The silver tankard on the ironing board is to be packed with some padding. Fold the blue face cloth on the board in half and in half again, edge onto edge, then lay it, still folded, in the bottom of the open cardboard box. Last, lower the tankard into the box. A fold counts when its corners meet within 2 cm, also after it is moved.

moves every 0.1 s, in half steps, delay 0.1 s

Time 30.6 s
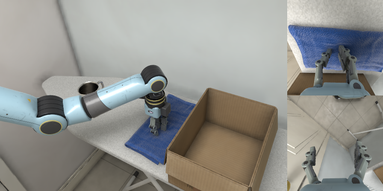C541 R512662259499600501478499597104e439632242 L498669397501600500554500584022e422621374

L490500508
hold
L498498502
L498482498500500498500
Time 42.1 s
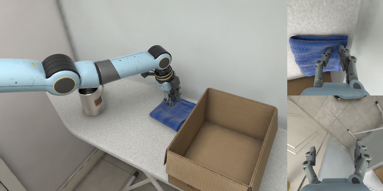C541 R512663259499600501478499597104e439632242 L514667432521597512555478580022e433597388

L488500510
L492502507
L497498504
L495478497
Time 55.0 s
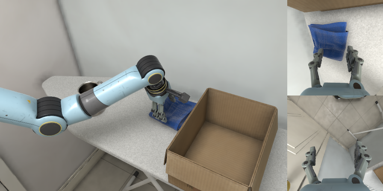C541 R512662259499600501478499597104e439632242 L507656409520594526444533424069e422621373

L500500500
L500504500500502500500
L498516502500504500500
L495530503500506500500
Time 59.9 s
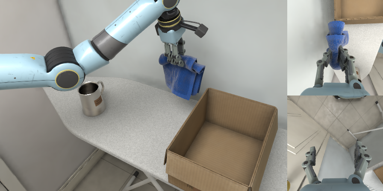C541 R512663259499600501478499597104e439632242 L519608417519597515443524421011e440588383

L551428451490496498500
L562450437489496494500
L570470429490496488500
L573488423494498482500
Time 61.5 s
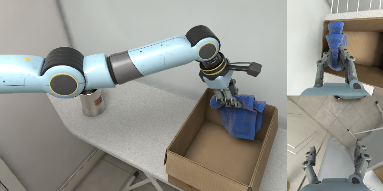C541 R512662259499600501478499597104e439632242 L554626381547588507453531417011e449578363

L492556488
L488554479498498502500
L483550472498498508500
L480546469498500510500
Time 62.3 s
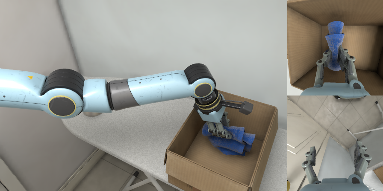C541 R512662259499600501478499597104e439632242 L548648371539592506451526417011e446589358

L478544467496500507500
L477544464498500510500
L477540464498500510500
L478536467498500508500
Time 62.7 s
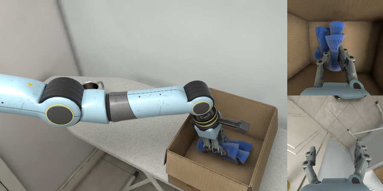C541 R512662259499600501478499597104e439632242 L543658364534594504449522416011e445593355

L481528472497500505500
L489516483497500504500
L495506495
hold
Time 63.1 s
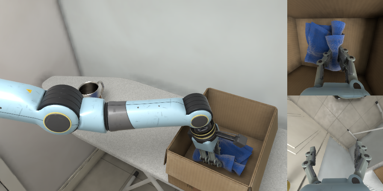C541 R512662259499600501478499597104e439632242 L540663359530595503449519416010e444596352

hold
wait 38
L500500500500500500539
hold
hold
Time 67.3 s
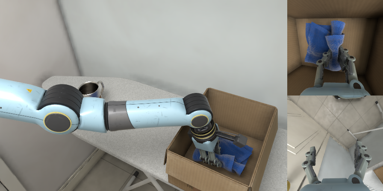C541 R512662259499600501478499597104e439632242 L540663359530595503449519416017e444596352

hold
hold
hold
L498496500
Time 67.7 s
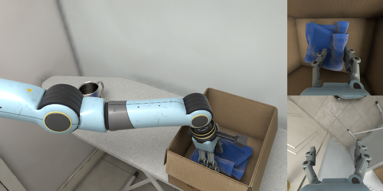C541 R512662259499600501478499597104e439632242 L540663359530595503449519416050e444595352

L498478500
L498458500
L500448500
L500452500
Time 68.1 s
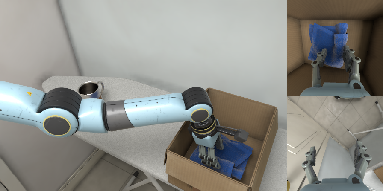C541 R512663259499600501478499597104e439632242 L540657359531595503449519416050e443598352

L500468500
hold
hold
L500500500
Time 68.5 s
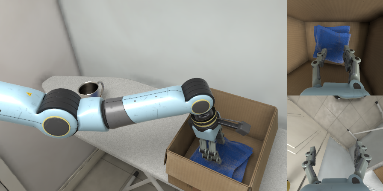C541 R512662259499600501478499597104e439632242 L540652359530595503449519416050e443598351

L502500500500500498464
L512502502500500490500
L525508505503500478500
L535510507502500470500
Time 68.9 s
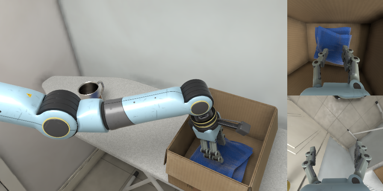C541 R512662259499600501478499597104e439632242 L542652359535594503450522416037e443599351

L539512508501500465500
L539510508502500464500
L537512508503500464500
L530514504504502472500
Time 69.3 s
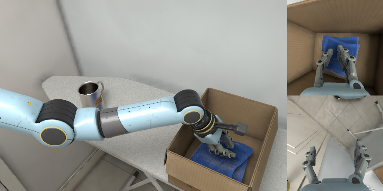C541 R512662259499600501478499597104e439632242 L550654361557582505457534417014e439606351

L522520501501502484500
L517524497
L511524496
L505516497
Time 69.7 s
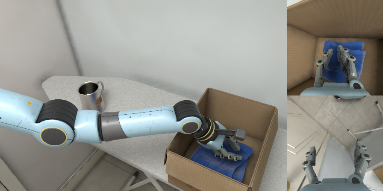C541 R512662259499600501478499597104e439632242 L555659361565576505460540417014e438606351

L500506498
hold
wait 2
L500502500
L500504500
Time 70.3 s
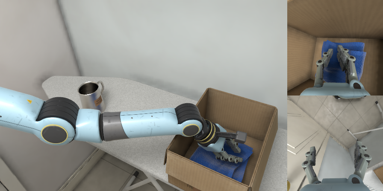C541 R512663259499600501478499597104e439632242 L555660361565576505460540418014e439605352

L500506500
L500508500
L500508500
L500506500
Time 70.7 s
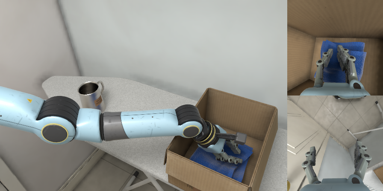C541 R512662259499600501478499597104e439632242 L555662361565576505460540418014e440604352

hold
hold
hold
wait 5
L502498502
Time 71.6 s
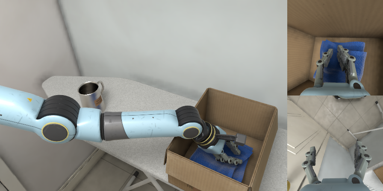C541 R512662259499600501478499597104e439632242 L555663361565576505460540418014e440603352

L503498507
L502498511
L502500511
L502500509
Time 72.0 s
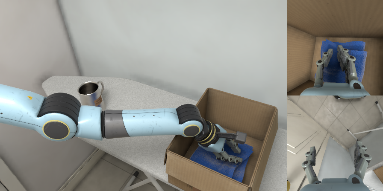C541 R512662259499600501478499597104e439632242 L555662362565576505460539417014e441602353

L502498509
hold
hold
L500500500
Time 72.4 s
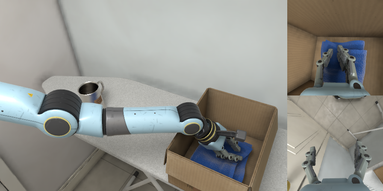C541 R512662259499600501478499597104e439632242 L556662364565576505460540417014e442601354

hold
hold
L500498502
L499496504500498498500
L500496508503498496500
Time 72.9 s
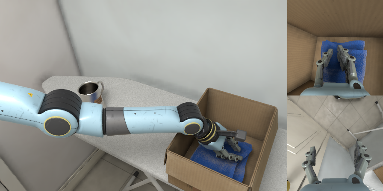C541 R512662259499600501478499597104e439632242 L556662364565576505460540417014e442601354

L502498511503496496500
L503500513503496496500
L503500513503496496500
hold
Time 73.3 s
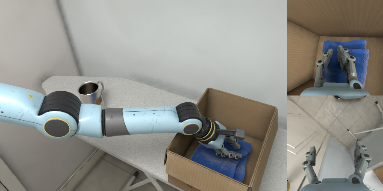C541 R512662259499600501478499597104e439632242 L556662366566575508463542417014e441602354

L499498504500500498500
hold
hold
hold
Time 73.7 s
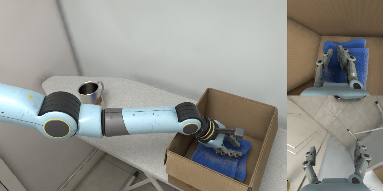C541 R512662259499600501478499597104e439632242 L556662367567573509464543417014e440603354

hold
L498490500499502506500
L494484501496504511500
L472488504496502518500
L452502506497500522500
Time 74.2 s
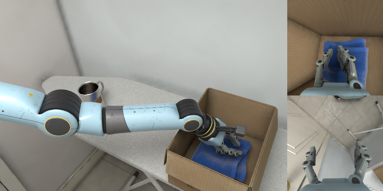C541 R512662259499600501478499597104e439632242 L556660367564576507461540417014e441601355

L460518504498500520500
L485524501497500516500
L497518495498500512500
L492508490500500508500
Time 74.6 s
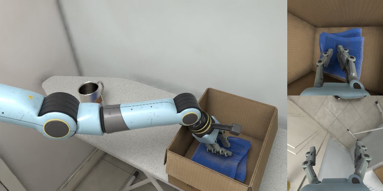C541 R511662259499600501478499597104e439632242 L549663368554584505456533417014e440602356

L480502477501500506500
L469502465499500506500
L466500458
L465502460499500504500
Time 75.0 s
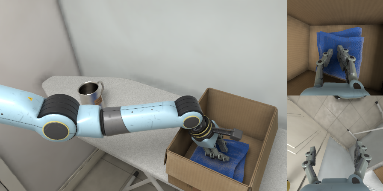C541 R512662259499600501478499597104e439632242 L546663363549587505454530416014e439606353

L472500468
L484498480
L494484491
L500472498
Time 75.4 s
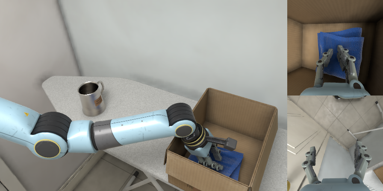C541 R512662259499600501478499597104e439632242 L540663357548588504454529416014e433613348

L502476500
L500488500
L498498500500500502500
L500500500
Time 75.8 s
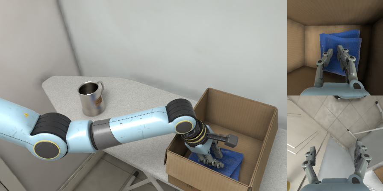C541 R512662259499600501478499597104e439632242 L540659356548588504454529416014e434613347

hold
hold
L514498503500500490500
L528496504498500479500
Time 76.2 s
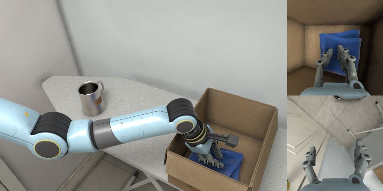C541 R512663259499600501478499597104e439632242 L540659356547588504453529416014e434612347

L534496505497500475500
L536496503499502475500
L551498502499502484500
L561502501500500492500
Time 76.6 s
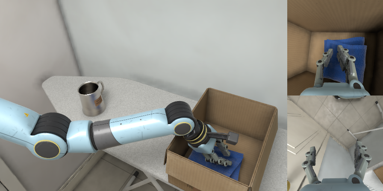C541 R512662259499600501478499597104e439632242 L547659357560580503458535416014e433614348

L547508502501500494500
L520518502501500494500
L505514505501500494500
L504504511501498494500
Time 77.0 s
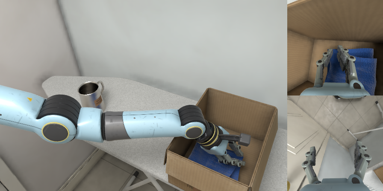C541 R512663259499600501478499597104e439632242 L556661358564577503460537416014e441602351

L505498515501498494500
L504498519501500494500
L504498521501500494500
L504498521501498496500
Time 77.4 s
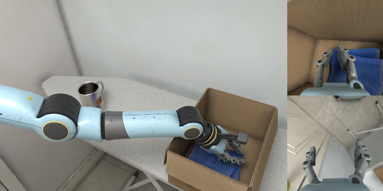C541 R512663259499600501478499597104e439632242 L557661361568574505462540416014e441602352

L501488513
L499476506500500502500
L498482502
hold
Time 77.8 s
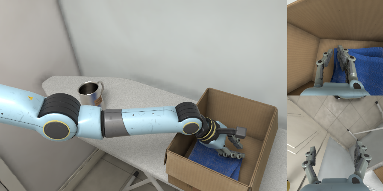C541 R512663259499600501478499597104e439632242 L557659364568573505463540416014e440603353

hold
L494500480498502510500
L487500463496504518500
L483502456
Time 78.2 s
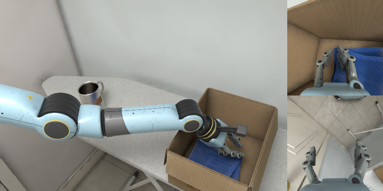C541 R512663259499600501478499597104e439632242 L557658363566575504462539416014e441602353

L482508461
L486516477
L496520491500500498500
L503516505
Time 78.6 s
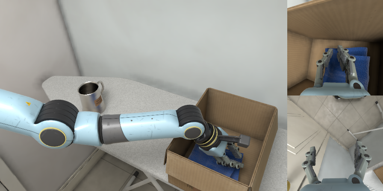C541 R512662259499600501478499597104e439632242 L554660355562578503459536416014e439605349

L507506514501500496500
L512498523501500494500
L511500525501498494500
L512496529501498494500
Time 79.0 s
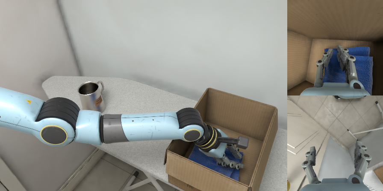C541 R512662259499600501478499597104e439632242 L555662357564577503460537416014e440603351

L508496530501500494500
L504486521
L496474507500500502500
L478464499499500504500
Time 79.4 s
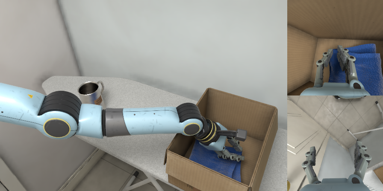C541 R512663259499600501478499597104e439632242 L557661363567574504461539416014e441602354

L458462497499500504500
L460472498
L480486498
hold
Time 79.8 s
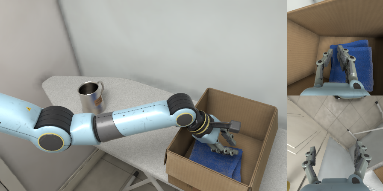C541 R512662259499600501478499597104e439632242 L551653363565576504461538416014e434612351

hold
L500500500500500502530
hold
L500498500500500500500
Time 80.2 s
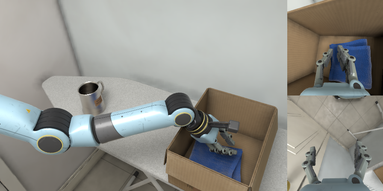C541 R512662259499600501478499597104e439632242 L550653363565576504460538416015e434613351

hold
hold
hold
hold
L496486501500504502500
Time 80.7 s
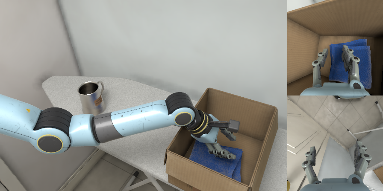C541 R512662259499600501478499597104e439632242 L550653363565576504460538416044e434612351

L491462506501508506500
L483434511502514509500
L479414514499520512500
L476404517501524516500
